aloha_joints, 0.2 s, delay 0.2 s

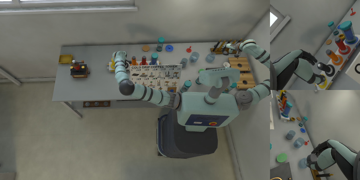R joints 84 85 -54 115 114 -75 41, 505 -219 301, 0 0 -100, 83 56 0, 22, tips 13 22 104, 18 56 105, 4 56 105. L joints 36 125 -49 96 149 -41 -15, 439 558 250, 0 0 -100, -100 8 0, 44, tips 13 -11 105, 18 -67 105, 4 -68 105. Torso joints 206. Base. Camera -325 426 1419, 40 3 -92, 5 -100 -1
[0.620, 2.175, -0.848, 1.679, 2.605, -0.710, -0.269, 0.55, 0.013, -0.011, 0.105, 0.018, -0.067, 0.105, 0.004, -0.068, 0.105, 1.463, 1.480, -0.942, 2.010, 1.986, -1.306, 0.714, 0.27, 0.013, 0.022, 0.104, 0.018, 0.056, 0.105, 0.004, 0.056, 0.105, 0.206, 0.000, 0.000, 0.000]

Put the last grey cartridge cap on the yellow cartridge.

[0.620, 2.174, -0.848, 1.677, 2.605, -0.711, -0.270, 0.55, 0.013, -0.011, 0.105, 0.018, -0.067, 0.105, 0.004, -0.067, 0.105, 1.464, 1.480, -0.942, 2.010, 1.985, -1.307, 0.715, 0.09, 0.014, 0.032, 0.102, 0.017, 0.050, 0.103, 0.004, 0.053, 0.104, 0.206, -0.024, -0.016, -0.200]
